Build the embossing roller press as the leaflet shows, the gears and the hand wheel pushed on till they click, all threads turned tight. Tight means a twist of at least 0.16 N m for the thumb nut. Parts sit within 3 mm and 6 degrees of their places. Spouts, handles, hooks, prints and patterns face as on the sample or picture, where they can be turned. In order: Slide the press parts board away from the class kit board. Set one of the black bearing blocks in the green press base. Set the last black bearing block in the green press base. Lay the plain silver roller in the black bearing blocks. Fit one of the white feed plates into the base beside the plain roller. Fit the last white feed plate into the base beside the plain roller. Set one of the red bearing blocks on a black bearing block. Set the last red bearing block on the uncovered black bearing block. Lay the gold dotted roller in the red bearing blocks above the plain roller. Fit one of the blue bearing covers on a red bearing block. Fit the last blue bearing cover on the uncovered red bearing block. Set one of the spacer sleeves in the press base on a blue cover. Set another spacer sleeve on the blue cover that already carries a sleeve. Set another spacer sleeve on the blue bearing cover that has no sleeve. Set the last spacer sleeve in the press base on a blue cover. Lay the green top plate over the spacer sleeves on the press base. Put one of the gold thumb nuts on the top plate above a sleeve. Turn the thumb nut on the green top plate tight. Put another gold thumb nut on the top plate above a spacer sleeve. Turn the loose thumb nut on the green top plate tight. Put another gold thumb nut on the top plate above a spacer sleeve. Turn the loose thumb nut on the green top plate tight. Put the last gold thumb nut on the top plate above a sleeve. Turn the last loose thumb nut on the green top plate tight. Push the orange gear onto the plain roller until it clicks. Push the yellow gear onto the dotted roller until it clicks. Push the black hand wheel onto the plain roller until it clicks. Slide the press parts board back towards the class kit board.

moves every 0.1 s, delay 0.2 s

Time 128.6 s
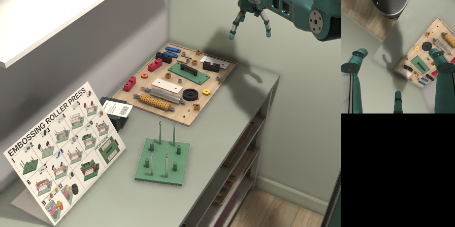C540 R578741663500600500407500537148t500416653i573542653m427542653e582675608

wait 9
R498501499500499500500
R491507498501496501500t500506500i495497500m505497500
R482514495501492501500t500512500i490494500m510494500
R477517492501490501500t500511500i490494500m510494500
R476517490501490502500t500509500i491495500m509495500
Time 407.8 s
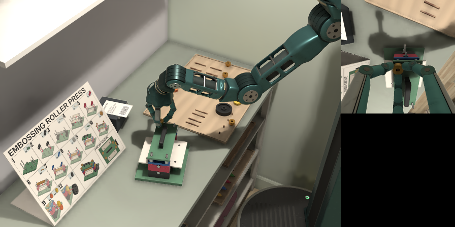C540 R494789581501600500584499445021t500480651i516509651m484509651e570752582

R500500500500545499500t500509496
R500500500500558499500
R500500500500560500500
R500500500500560500500
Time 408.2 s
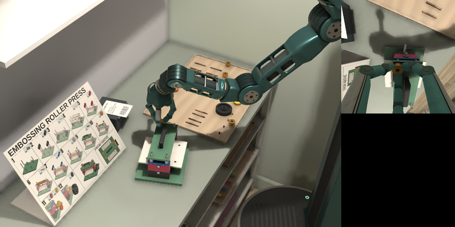C540 R494789581500600500572499431020t500481651i515509651m485509651e568750581

R500500500501557500500t500507497i489494495m510494495
R500499501501539500500t500503499i496498498m504498498
R500499501501515500500t500499500i501500500m499500500
R500500500500483500500t500499500
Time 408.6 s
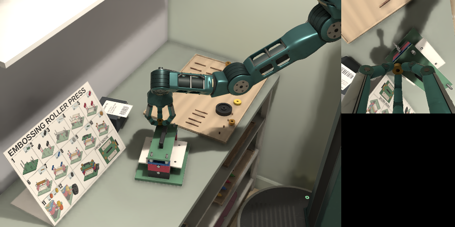C540 R494789581500600499505499400020t500481651i515509651m485509651e557736577

R501500500499457500500t500499500i500500499m499500500
R501500500499443500500
R501500500500439500500t500499501i501501501m499501501
R500500501501438500500t500504498i495497498m505497498
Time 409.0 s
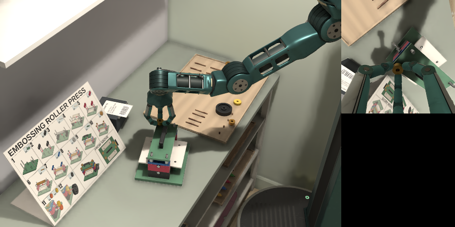C540 R493789581500600499510499401024t500479652i517510651m483510651e559739577

R500500501501440500500t500510496i489493495m511494495
R500500501500460501500t500512495i485492493m514492493
R500500501500486501500
R500500500500517500500
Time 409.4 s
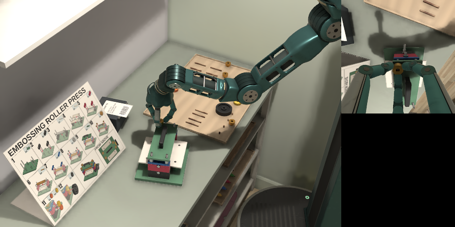C540 R494789581501600500583499444021t500480651i516509651m484509651e570752582

R500500500500542500500
R500500500500556500500
R500500500500560500500
R500500500500560500500
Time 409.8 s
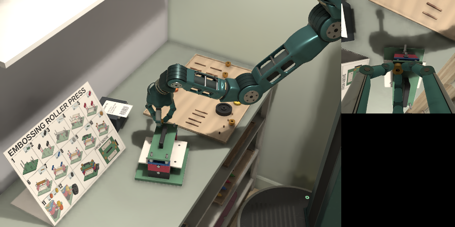C540 R494789581500600500574500433020t500481651i515509651m485509651e569751581

R500500500500559500500t500508496i489494494m511494494
R500499501501542499500t500503499i495497498m505497498
R500499501501519499500t500499500i501500500m499500500
R501500501500505500500
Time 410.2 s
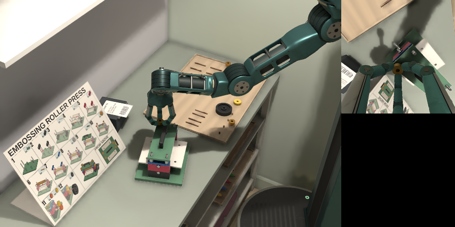C540 R494789581500600499497499400020t500480651i515509651m485509651e558736577

R501500501t500499500i501500500m499500500
hold
hold
R499501500500476500500
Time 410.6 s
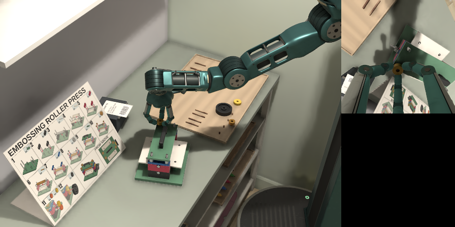C540 R494789581500600500480500402024t500479651i517510651m482510651e555731577

R500501499500453500500m501499499
R501501500500441500500i499499499
R501499500500439500500t500500501i500500501m500500501
R501500501500439500500i499500500
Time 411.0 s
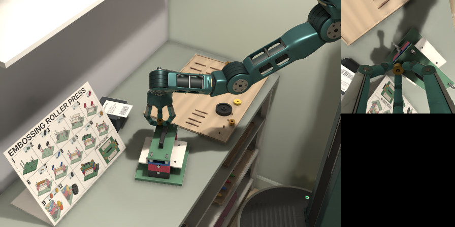C540 R493789581501600500512500401024t500479651i518510652m483510651e560739577

R500500501500442501500t500505498i493496497m506497498
R500500501500462501500t500511495i486492493m513492493
R500500501500488501500t500513494i484491492m515491492
R500500500500520500500t500509496i488493494m512493494
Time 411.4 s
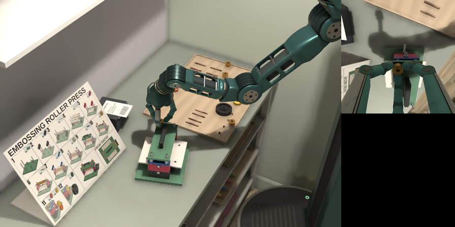C540 R494789581501600500583499445023t500479652i517510652m483510652e570752582

R500500500500545499500t500507498i491495496m509495496
R499500500500557499500t500507497i490494495m510494495
R500499500501559500500t500509496i488493494m512493494
R500499500501560500500t500510496i487492493m513492493
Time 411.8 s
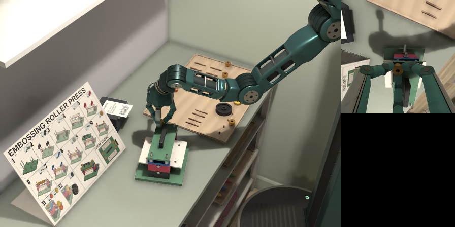C540 R494789581501600499572499431020t500480651i515509651m484509651e568750581

R500500500501557500500t500509496i489494494m511493494
R500499501501539500500t500503499i496498498m504497498
R500499501500515500500t500499500i501500500m499500500
R500499500499483500500t500498500i501501500m499501500
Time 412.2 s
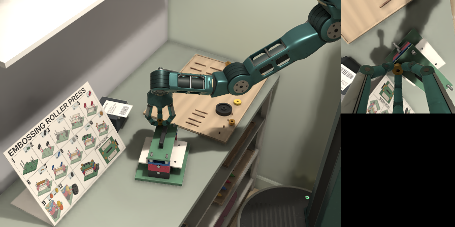C540 R494789581500600500496500400020t500481651i515509651m484509651e557736577

R500500500499457500500t500498500i501501500m499501500
R501500500500443500500
R501500500500440500500t500499501i502501501m500500501
R501500501500439501500t500501500i499499500m501500500
